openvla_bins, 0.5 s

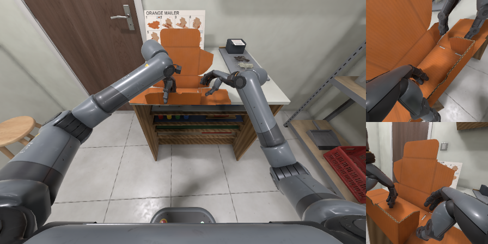R 113 -171 627, -59 44 68, -22 -90 38, 54, tips 17 11 124, 27 81 125, 6 82 124, -16 81 121. L -68 -124 624, -6 83 55, -24 52 -82, 82, tips 17 2 124, 28 -96 125, 6 -97 125, -17 -96 121. Base. Head 0 50. Camera 1228, 0 -65 -76

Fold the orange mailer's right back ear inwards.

151 121 135 135 130 146 118 128 131 128 128 124 128 128 124 128 128 124 128 128 128 128 128 128 128 242 128 129 128 128 128 128 128 128 128 128 128 128 128 128 128 128 128
